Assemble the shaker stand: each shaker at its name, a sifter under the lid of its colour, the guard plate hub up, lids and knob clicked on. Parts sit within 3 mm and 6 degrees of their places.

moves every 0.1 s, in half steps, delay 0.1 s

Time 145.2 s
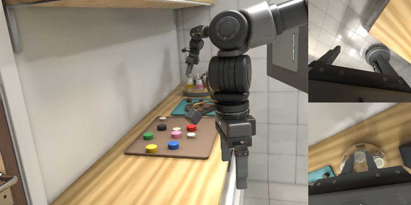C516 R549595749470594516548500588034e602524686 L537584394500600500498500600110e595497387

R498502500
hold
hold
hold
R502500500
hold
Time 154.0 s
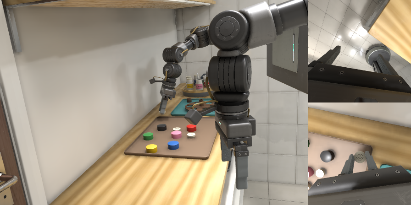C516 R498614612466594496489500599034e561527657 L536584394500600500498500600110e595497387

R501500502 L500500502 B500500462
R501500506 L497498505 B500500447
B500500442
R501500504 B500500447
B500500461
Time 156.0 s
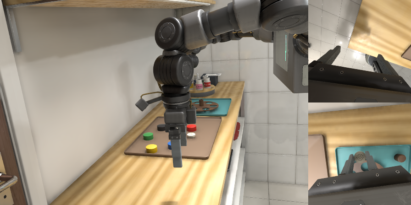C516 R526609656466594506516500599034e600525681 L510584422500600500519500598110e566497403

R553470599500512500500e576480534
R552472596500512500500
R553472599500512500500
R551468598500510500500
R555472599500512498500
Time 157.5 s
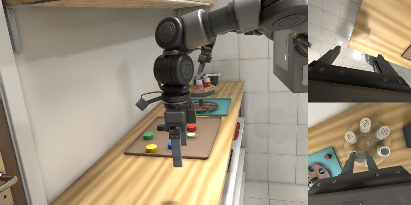C516 R567591732470594515546500589034e642522694 L510584422500600500519500598110e566497403

R534504565502508500500e490498498
R524516547502506499500e490500500
R511518525e492506500
R506520510500502500500
R501516502
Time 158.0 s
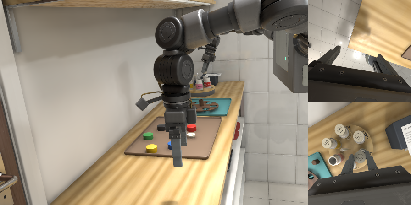C516 R576593747471594517551500586034e640522694 L510584422500600500519500598110e566497403

R500512500
hold
R500504500
hold
hold
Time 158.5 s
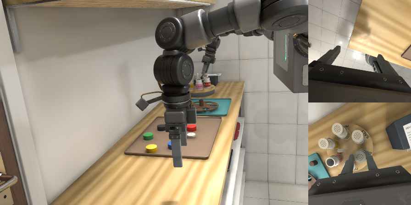C516 R576595748470594517551500586034e640523694 L510584422500600500519500598110e566497403

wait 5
R504502501
R508504502
R506506501
R502506500
R500508500
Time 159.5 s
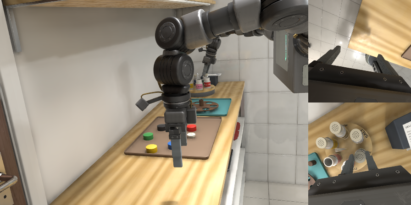C516 R577597748470594518551500586034e641523694 L510584422500600500519500598110e566497403

R500510500
R500510500
R500506500
hold
hold
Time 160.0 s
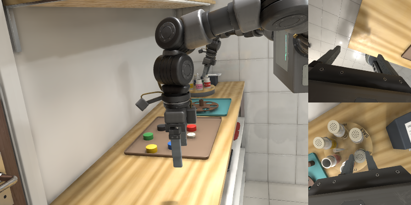C516 R577599748470594518551500586034e640524694 L510584422500600500519500598110e566497403

R500500500500500500510
hold
hold
hold
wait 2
R499482496
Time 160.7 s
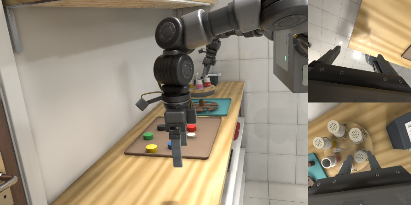C516 R577599748470594517551500586044e640524694 L510584422500600500519500598110e566497403

R498466491500500500505
R490464473500494500500
R483472449500490500500
R473486422500484500500
R465498402500482500500
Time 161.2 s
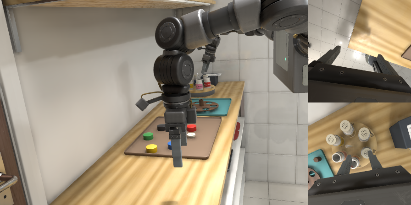C516 R574592741470594516547500588049e643523694 L510584422500600500519500598110e566497403

R460506388500478500500
R461508386498478500500
R461510386498480500500
R460512388498484500500e486494499
R460514388500480500500e478494499
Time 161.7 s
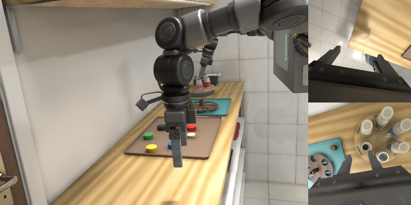C516 R564594713467594511531499595049e646524694 L510584422500600500519500598110e566497403

R460512390498474500500e468490497
R462516389498474500500
R460512388498476501500
R462516389498478500500
R463516387498476500500
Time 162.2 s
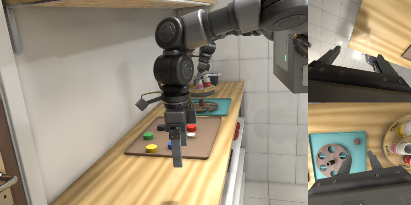C516 R554597685466594504511500599049e638522693 L510584422500600500519500598110e566497403

R460514388500478500500
R462514391500478500500
R462514389500478500500e421494478
R463514387498478500500e418492473
R460514388498478500500e417494468
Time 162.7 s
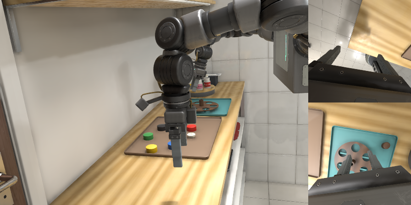C516 R544601656466594498491499600049e620522690 L510584422500600500519500598110e566497403

R463516387500478500500e412500461
R462514389500478502500e412506455
R462512389500478502500e415504452
R462514389498478500500e413508443
R462514391500478500500e416504437
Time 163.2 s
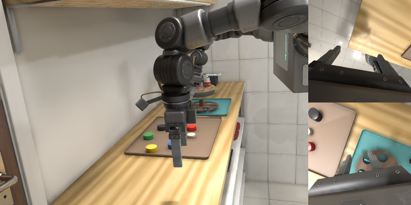C516 R534605627467594491472500596049e597521679 L510584422500600500519500598110e565497403

R462516389500478500500
R462512389500478500500
R463514387500478500500
R464514391500480502500
R464514389498478501500e437510418
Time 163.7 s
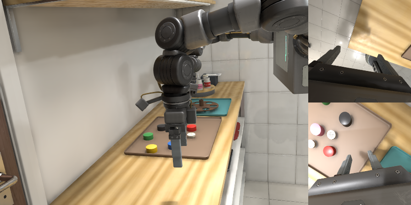C516 R524609598470594485454500589049e576524661 L510584422500600500519500598110e566497403

R464512391498478500500
R465512395500480500500
R469514404500482500500
R476518427500486502500
R484522453500490502500
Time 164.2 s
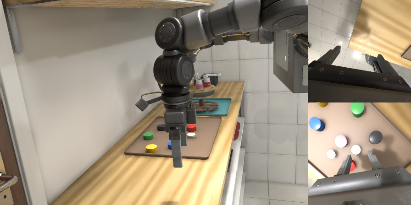C516 R515612572473594479439500579049e562527639 L510584422500600500519500598110e566497403

R493524478
R497522493
R500516500e497504493
R500510500
hold
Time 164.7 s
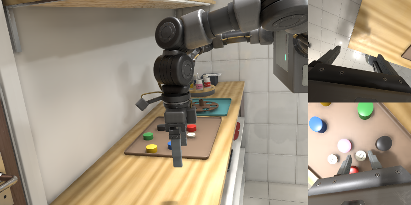C516 R514618567473594479437500577049e560531633 L510584422500600500519500598110e566497403

hold
R501500502
hold
hold
hold
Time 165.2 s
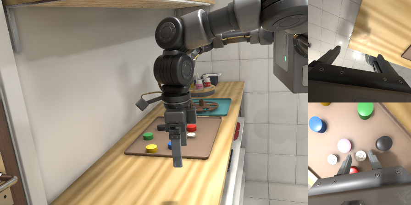C516 R514618567473594478437500577049e560531633 L510584422500600500519500598110e566497403

R500510500
R500518502
R501522504
R501518504
R500512502
R500508500
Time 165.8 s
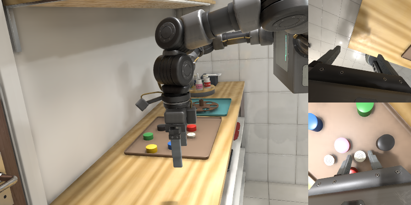C516 R514622568473594478437500577049e560534633 L510584422500600500519500598110e566497403

hold
hold
hold
R500498500500500500460
R500498500500500500460
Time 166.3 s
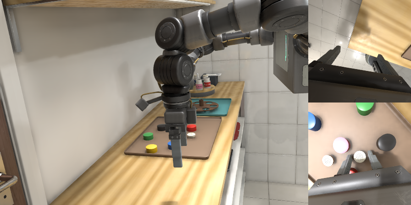C516 R514623568473594478437500577049e560535633 L510584422500600500519500598110e566497403

R500500500500500500460
R500500500500500500465
hold
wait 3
R501482502
R503464507
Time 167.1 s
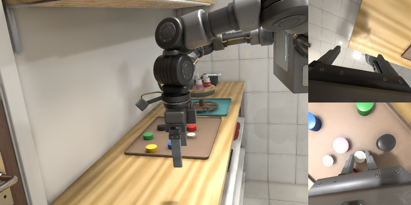C516 R514623568473594478437500577034e560534633 L510584422500600500519500598110e566497403

R509456525500502500500
R518462547500504500500
R528472574500506500500e531474569
R536478594500506500500e544478586
R541482606500508498500e553482590
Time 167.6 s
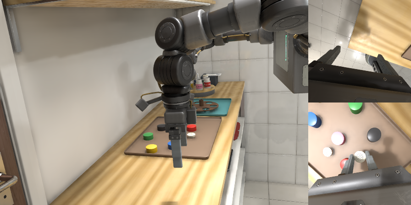C516 R518614579472594479439499579034e563528642 L510584422500600500519500598110e566497403

R541484608500508498500e559488590
R541482608500508500500e566486587
R541484606500508500500e575486585
R541484606500508500500e577488577
R541482608500508498500e583488575
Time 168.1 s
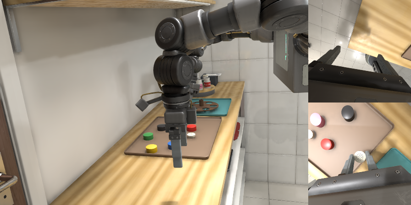C516 R529609607471594481445500584034e580524665 L510584422500600500519500598110e565497403

R543482608500508498500e585488567
R541482608500508500500e592490564
R541482608500508500500e592492556
R541482608500508500500e590494547
R541484608500510500500e591496542
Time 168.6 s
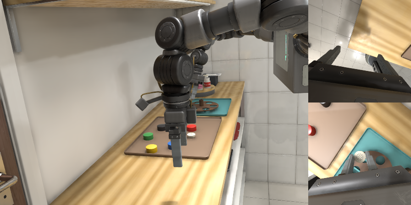C516 R539604634470594483451500587034e603522682 L510584422500600500519500598110e566497403

R541484606500510500500
R541484606500508498500
R539480608500508498500
R541484608500508500500
R541484608500508500500
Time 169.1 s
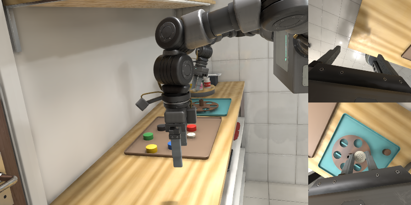C516 R550600662469594485458500591034e625522691 L510584422500600500519500598110e566497403

R541484606502508500500
R541482608502510500500
R541482606500510500500e551496503
R539482606500508498500
R539482608502508499500
